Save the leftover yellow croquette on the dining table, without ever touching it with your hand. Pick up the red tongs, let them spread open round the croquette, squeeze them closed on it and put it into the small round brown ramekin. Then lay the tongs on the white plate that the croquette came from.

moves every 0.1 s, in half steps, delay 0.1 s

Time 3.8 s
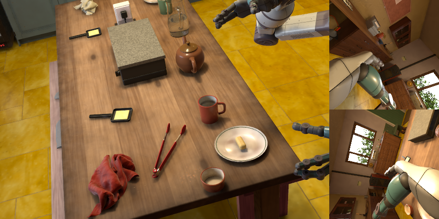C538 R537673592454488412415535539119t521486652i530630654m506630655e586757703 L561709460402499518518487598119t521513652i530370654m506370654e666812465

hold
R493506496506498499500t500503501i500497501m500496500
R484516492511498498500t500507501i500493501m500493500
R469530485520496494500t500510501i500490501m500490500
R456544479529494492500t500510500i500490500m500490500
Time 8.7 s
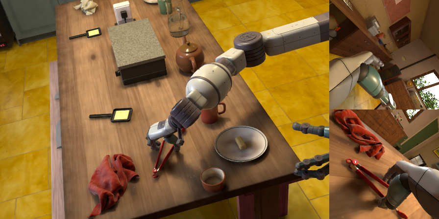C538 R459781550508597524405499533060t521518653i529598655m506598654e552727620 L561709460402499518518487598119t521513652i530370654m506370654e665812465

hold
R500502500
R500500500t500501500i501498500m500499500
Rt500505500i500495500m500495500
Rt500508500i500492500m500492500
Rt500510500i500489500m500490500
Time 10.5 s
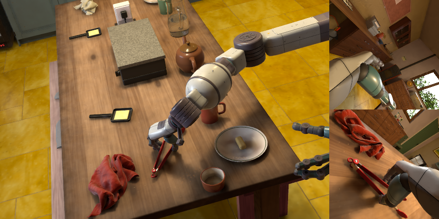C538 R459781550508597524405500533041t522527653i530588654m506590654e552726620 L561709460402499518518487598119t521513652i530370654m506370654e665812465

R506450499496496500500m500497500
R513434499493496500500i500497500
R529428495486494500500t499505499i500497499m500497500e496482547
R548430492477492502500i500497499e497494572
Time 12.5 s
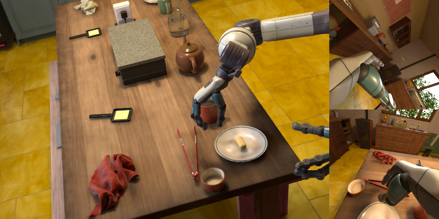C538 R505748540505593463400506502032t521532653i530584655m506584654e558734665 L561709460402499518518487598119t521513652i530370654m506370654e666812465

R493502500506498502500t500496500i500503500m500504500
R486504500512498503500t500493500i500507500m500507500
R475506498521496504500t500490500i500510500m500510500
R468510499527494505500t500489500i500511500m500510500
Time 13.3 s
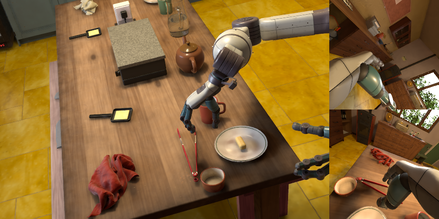C538 R496751541502599487400501498062t521517654i530599655m506599654e555727656 L561709460402499518518487598119t521513652i530370654m506370654e666812465

R447554502531494508500
R450562504525494506500
R460556503514496504500
R475542503507498504500
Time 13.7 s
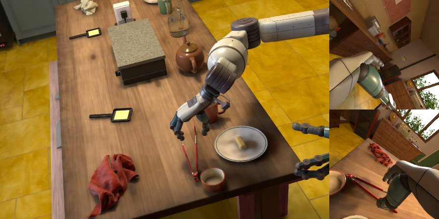C538 R486761542497600509400498493064t521516654i530600655m506600654e553725647 L561709460402499518518487598119t521513652i530370654m506370654e666812465

R489522502
hold
R500500500
hold
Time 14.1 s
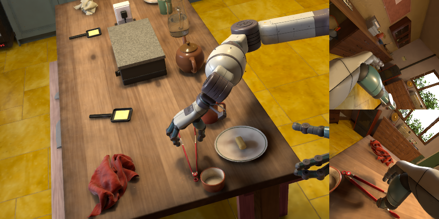C538 R482767543496599512400497492064t521516654i530600655m506600654e553726646 L561709460402499518518487598119t521513652i530370654m506370654e666812465

hold
R498514499t500503500
R498528499t500507499i500497500m500499500
R500542500t500502500i500499500
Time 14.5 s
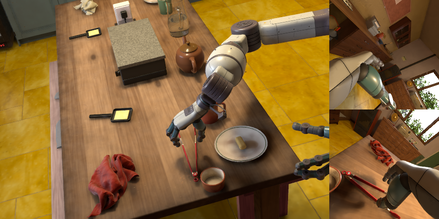C538 R482768542495599512400496492062t521517653i530600655m506600654e553727646 L561709460402499518518487598119t521513652i530370654m506370654e666812465

R500544500500498500500t500502500i500499500
R500544500t500498500m500498500
R500538500
R500532500
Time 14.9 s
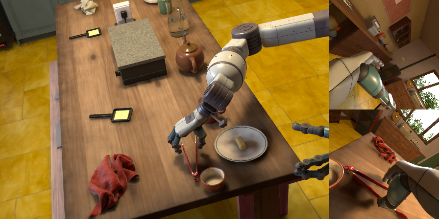C538 R482777542495599512400496491059t521519653i530598655m506598654e554731646 L561709460402499518518487598119t521513652i530370654m506370654e666812465

R500528500
R500518500
hold
hold
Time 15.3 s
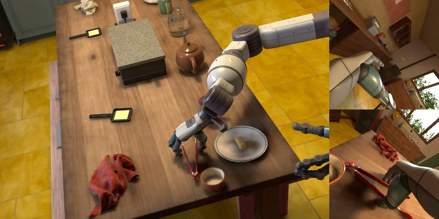C538 R482781542495599512400496491059t521518653i530598655m506598654e554733647 L561709460402499518518487598119t521513652i530370654m506370654e666812465

hold
R500502500
R500498500t501501500i500498500m500499500
Rt501505500i500495500m500495500
Rt500508500i500492500m500492500
Rt500511500i500490500m500490500
Rt499500500i500499500m500501500
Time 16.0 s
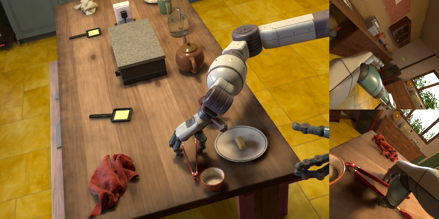C538 R482781542495599512400496491050t522523653i530593655m506593654e554733647 L561709460402499518518487598119t521513652i530370654m506370654e666812465

Rt500502500i500500499m500501500
Rt500502499
Rt501506499i500497499m500497499
Ri500497500
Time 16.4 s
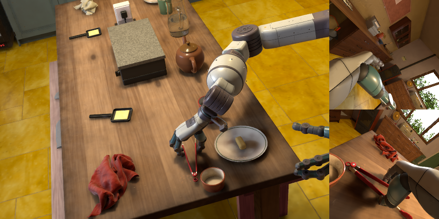C538 R482781542495599512400496491046t521525653i530590654m506593655e554733647 L561709460402499518518487598119t521513652i530370654m506370654e666812465

hold
Rt500503500m500497500
Rt500503500i500498500
Rt500504500i500497500
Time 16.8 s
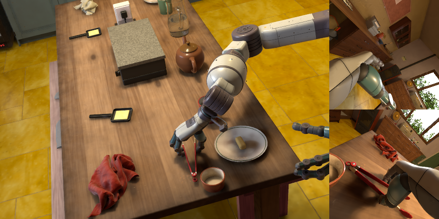C538 R482781542495599512400496491042t522527653i530588654m506590654e554733647 L561709460402499518518487598119t521513652i530370654m506370654e666812465

Rm500497500
Rt500505499i500497500
Rt500505499
Rt500506499i500496499m500497499
Rt500506499m500497499
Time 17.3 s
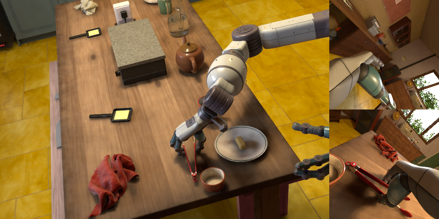C538 R482781542495599512400496491039t522529653i530586654m506589654e554733647 L561709460402499518518487598119t521513652i530370654m506370654e666812465

hold
Ri500497500
Rm500498500
R500498500i500497500
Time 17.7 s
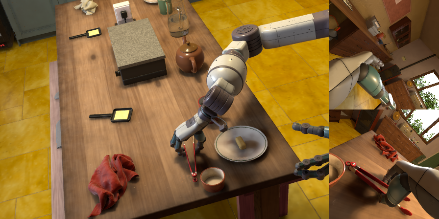C538 R482781542495599512400496491035t522531653i530585654m506587654e554733647 L561709460402499518518487598119t521513652i530370654m506370654e666812465

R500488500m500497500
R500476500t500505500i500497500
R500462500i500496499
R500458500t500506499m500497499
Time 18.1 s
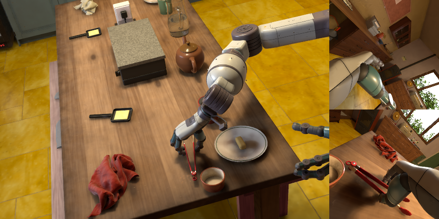C538 R482779542495599512400496491033t522531653i530584654m506586654e554732647 L561709460402499518518487598119t521513652i530370654m506370654e666812465

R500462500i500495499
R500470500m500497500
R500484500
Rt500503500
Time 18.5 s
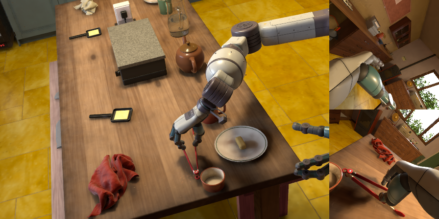C538 R482771543495599512400496492025t522536652i530580653m506583654e553728647 L561709460402499518518487598119t521513652i530370654m506370654e666812465

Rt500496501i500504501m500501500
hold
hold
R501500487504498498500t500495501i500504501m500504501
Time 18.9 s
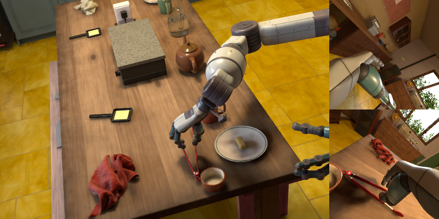C538 R482771542495599512400496491028t522534653i530582654m506583654e553728647 L561709460402499518518487598119t521513652i530370654m506370654e666812465

R502500471507496497500t500493500i500507500m500507500e496500462
R502500459508496498500t500490500i500510500m500510500
R502500459510496499500t500492500i500508500m500508500
R502500463510496499500
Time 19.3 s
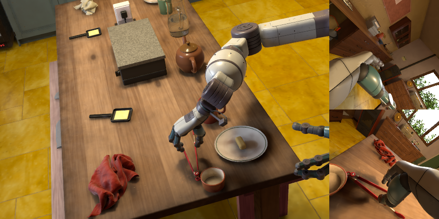C538 R482771538497599515401498489043t521527653i530589655m506590654e553728641 L561709460402499518518487598119t521513652i530370654m506370654e666811465

R503498466508496498500
R502500478
hold
hold
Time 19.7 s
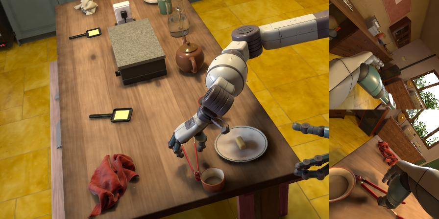C538 R483771532497598521401500487052t521522653i530594655m506594655e552726632 L561709460402499518518487598119t521513652i530370654m506370654e666811466

hold
hold
R498512499500498500500t500501500i500499500m500499500
R498526499
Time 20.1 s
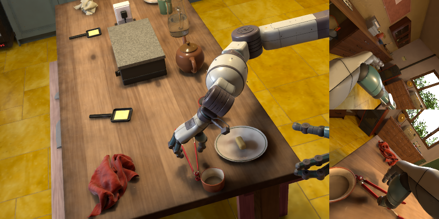C538 R483771532497598521401500487052t521522653i530594655m506594655e552726632 L561709460402499518518487598119t521513652i530370654m506370654e666812465

R500536500
R500536500
R500532500
R500528500
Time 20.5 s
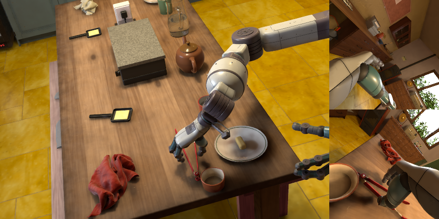C538 R483777531497598521401500486050t521523653i530593655m506593654e552729632 L561709460402499518518487598119t521513652i530370654m506370654e666812466

R500516500
R500508500
R500500500
hold
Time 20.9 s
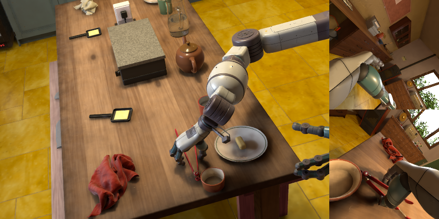C538 R482781531497598521401500486050t521523653i530593655m506593654e552730632 L561709460402499518518487598119t521513652i530370654m506370654e666812465

hold
Rt500503500i500496500m500496500
Rt500505500i500495500m500495500
Ri500495500m500495500
Rt500504500i500495500m500495500
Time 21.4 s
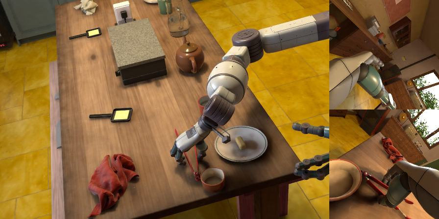C538 R483781531497598521401500486043t522526653i530589655m506589654e552730633 L561709460402499518518487598119t521513652i530370654m506370654e666812466

Rt500499500i500495500m500495500
Rt500498500i500495500m500495500
Ri500495500m500499500
Ri500495500m500501500
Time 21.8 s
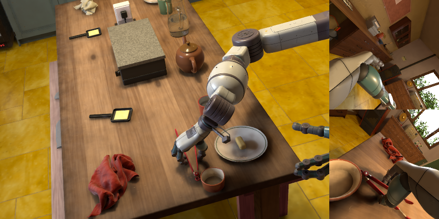C538 R482781531497598521401500486037t521526653i530582655m506584655e552730633 L561709460402499518518487598119t521513652i530370654m506370654e666812466

Ri500494500
Rt500506499i500497499m500498499
Rt501517497i500492497m500494498
Rt502528494i500486495m500491498
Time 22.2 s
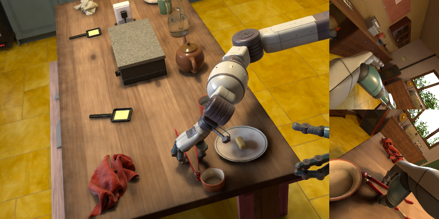C538 R483781531497598521401500486035t521526653i530579655m506584654e552730633 L561709460402499518518487598119t521513652i530370654m506370654e666812466

Rt503527493i499483494m500492497
Rt503521494i499483494m500491497
Ri499485495m500491498
Rt503507498i500489497m500494499
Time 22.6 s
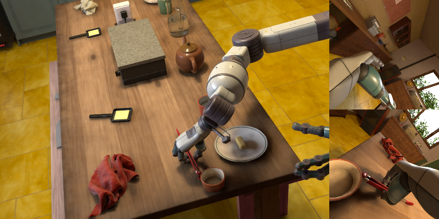C538 R483781531497598521401500486010t521543650i529571652m506575652e552730633 L561709460402499518518487598119t521513652i530370654m506370654e666812466

Rt503507499i500491498m500497500
R499496502t503511497i500490497m500496499
R489486510494500498500i500490497m500495499
R481474519485500498500t503513497i500489497
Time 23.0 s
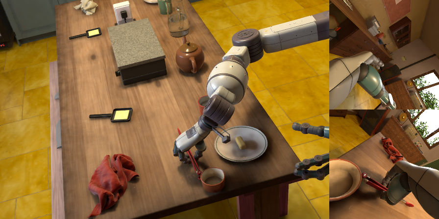C538 R482780532497598520401500486010t521541651i530569653m506573653e552730633 L561709460402499518518487598119t521513652i530370654m506370654e666812466

R479462525476502497500t503515496i499488496m501495499
R486454522468502499500t502515496
R492448516462504497500t502518494i499487494m500495498
R495448516460504496500t503521493i500485493m500495497
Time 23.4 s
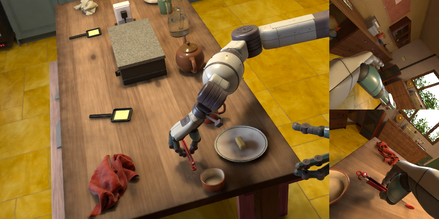C538 R479773535499600503401499487009t521541652i529569654m506571653e553730641 L561709460402499518518487598119t521513652i530370654m506370654e666812465

R494448513459504493500t503522492i500484493m500494497
R498450511460502491500t504523492i500483493m501493497
R499450509460502489500e513526546
R503452507460502489500
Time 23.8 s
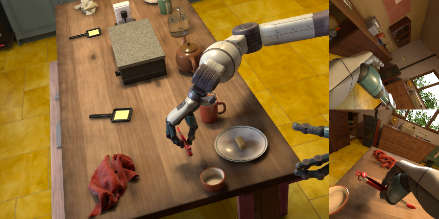C538 R478762536503597475401501489008t521541652i530569654m506571653e555733653 L561709460402499518518487598119t521513652i530370654m506370654e666812466

R505456508460502489500
R507458507461502490500
R512462507460502489500
R516464505459502490500
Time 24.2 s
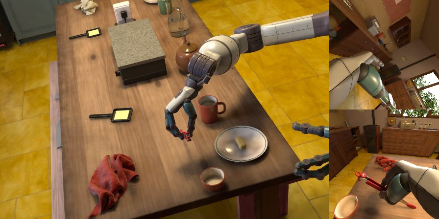C538 R480752536509586450401505490008t521541652i530568654m507571653e558738661 L561709460402499518518487598119t521513652i530370654m506370654e666812465

R522468507459502490500
R529468507460502491500
R545462507460500491500
R562452506460500491500
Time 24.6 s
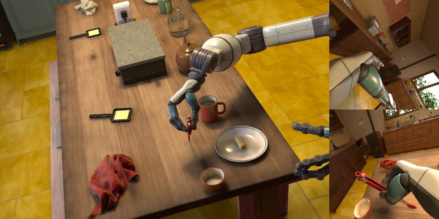C538 R485745537513568428401508490008t521541652i530568654m507571653e562746669 L561709460402499518518487598119t521513652i530370654m506370654e666812465

R579444510464500494500
R587440512469500497500
R594448512473500497500
R594462512476498497500
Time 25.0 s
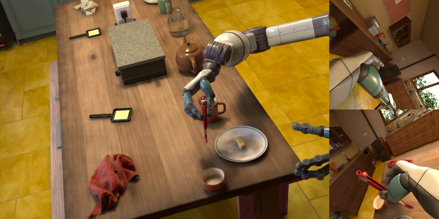C538 R501733538515549414401509488008t521541652i530568654m507571653e569753680 L561709460402499518518487598119t521513652i530370654m506370654e666812465

R592480511479498499500
R591492510484498499500
R589504509487498499500
R585506509487498499500
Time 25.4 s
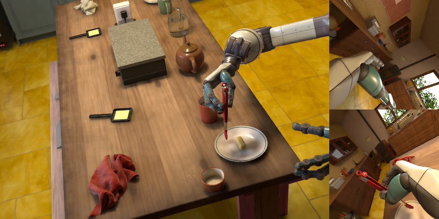C538 R519728540515537408401508487008t521541652i530568654m507571653e576759688 L561709460402499518518487598119t521513652i530370654m506370654e666812465

R568508508489500498500
R553504505494500498500
R529504502496498500500
hold
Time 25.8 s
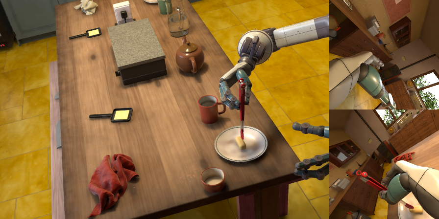C538 R532729542515531406401507487008t521541652i530568654m507571653e583764693 L561709460402499518518487598119t521513652i530370654m506370654e666812465

hold
hold
hold
R492500502
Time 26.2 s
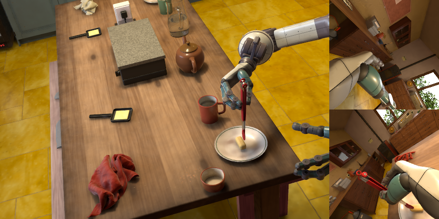C538 R533730542516531406401507486008t521541652i530568654m507571653e584765694 L561709460402499518518487598119t521513652i530370654m506370654e666812465

R482502505t503518495i499487495m500495498
R477504507t501506499i500496499m500498500
R480504506t500499500i501500500m500501500
R486502503i500500499
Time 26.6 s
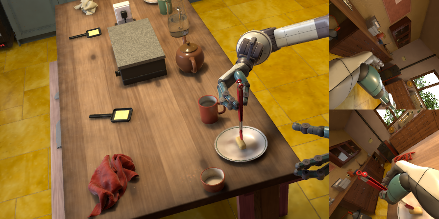C538 R529730543516531406401507486010t521540652i530569654m506571654e583765695 L561709460402499518518487598119t521513652i530370654m506370654e666812465

R493500500t500500499i500500499
R494500498t501503499i500499499m500499499
R494500498t501502499i500501500m500501499
R494500498t501499499i500508500m500506499
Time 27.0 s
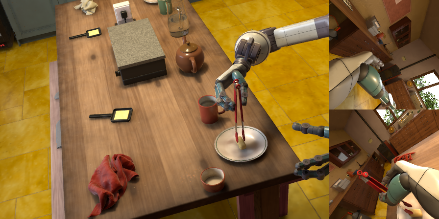C538 R527731543516531406401507486020t521534653i531573654m506575654e583764694 L561709460402499518518487598119t521513652i530370654m506370654e666812465

Rt501498500i499511500m500508500
Ri499510499m500507500
hold
Rt501503500
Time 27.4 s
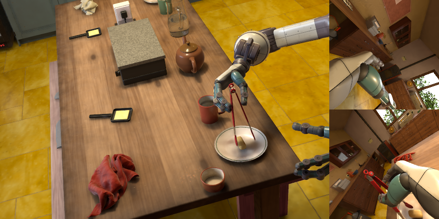C538 R527731543516531406401507486034t521530653i530585654m506585654e583764694 L561709460402499518518487598119t521513652i530370654m506370654e666812465

R497500501t501509499i500494500m500498500
Rt501518496i500487498m500494499
R500500500t502525493i500483496m500491498
Rt502518495i500488497m500494498
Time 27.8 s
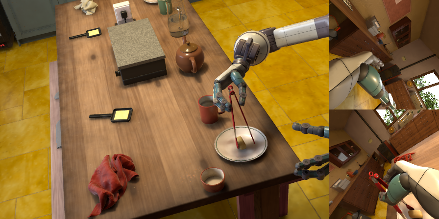C538 R527731543516531406401507486022t521539652i530581654m506582654e583764694 L561709460402499518518487598119t521513652i530370654m506370654e666812465

R500498500t502510498m500495499
R501496503t502508498i500492498
R503492507501500503500t502508498
R506494513498500506500t503508498i500493499
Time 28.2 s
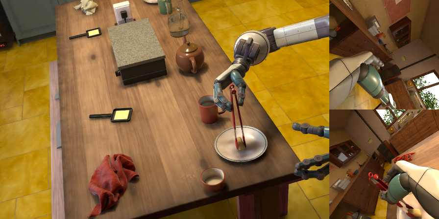C538 R527730543516531406401507486018t521541652i530578653m506580654e583764694 L561709460402499518518487598119t521513652i530370654m506370654e666812465

R506498516497500508500
R508502514498500506500t503508498
Rt502508498
hold
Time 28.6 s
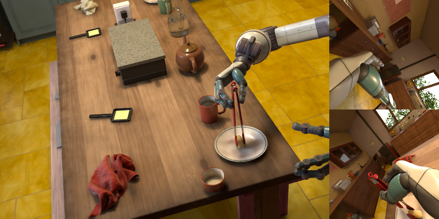C538 R528730546514530406401502486018t521541652i530578654m506579654e585764697 L561709460402499518518487598119t521513652i530370654m506370654e666812465

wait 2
Rt503511497i499492498m500496499
Rt504519494i499487496m500493498
Rt504521493i499486495
R499498502t504522493i500485495m500492497
R499488502
R500476500
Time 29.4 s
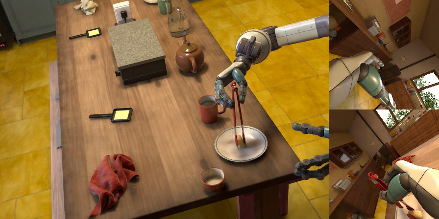C538 R528730546514531406401502486016t521541652i529577654m506578654e585764697 L561709460402499518518487598119t521513652i530370654m506370654e666812465

R500468500
R500470500
R500480500
hold
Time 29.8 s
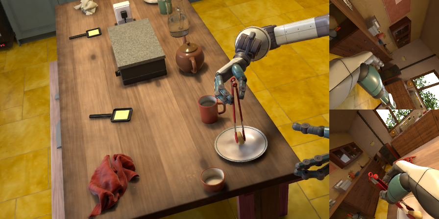C538 R528725546514530406401502486016t522541652i530577654m506578654e583762697 L561709460402499518518487598119t521513652i530370654m506370654e666812465

hold
hold
hold
R491490487
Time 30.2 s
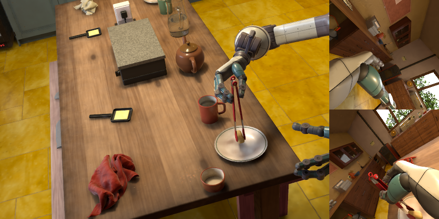C538 R528724546514531406401502486016t522541652i530577654m506578654e583762696 L561709460402499518518487598119t521513652i530370654m506370654e666812465

R480482471
R467472448
R459470434e451488428
R453470425e447486419
